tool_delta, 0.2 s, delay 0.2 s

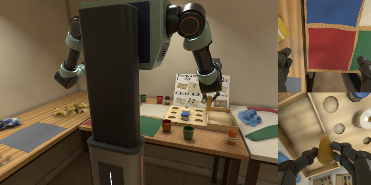R 470 355 1037, 0 100 -1, -77 0 64, 22, tips 0 -19 146, 12 20 147, -12 19 147. L -252 287 1158, 1 100 0, 94 0 -35, 126, tips 0 75 145, 12 -74 147, -12 -74 147. Base. Camera 510, -1 28 96, 100 2 0

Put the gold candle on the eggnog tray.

R467562503500499500485t500509497i500494498m500492498 L500500500500500500500 B500500500
